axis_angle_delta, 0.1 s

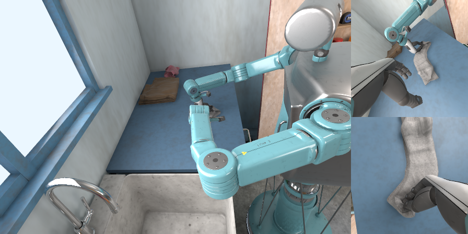R 481 -266 884, -48 -67 -57, 33 46 -82, 0, tips 12 40 124, 21 44 123, 6 51 127. L 466 44 988, 1 -3 -100, -51 86 -3, 63, tips 15 -8 124, 21 -86 125, 4 -86 125. Base. Camera 248 707 1634, 34 -72 -61, -94 -30 -17

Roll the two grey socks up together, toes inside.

right position: -0.1 -0.1 0.3; rotation: 0.66 -0.75 0.00 1.1; gripper: 1.3; thumb: 0.3 -1.1 -0.1; index: 0.0 2.1 0.2; middle: -0.1 1.3 -0.2
left position: 0.0 0.0 0.0; gripper: 6.3; thumb: 0.0 0.0 0.0; index: 0.0 -0.1 0.0; middle: 0.0 0.0 0.0
base: 0.0 0.0 0.0
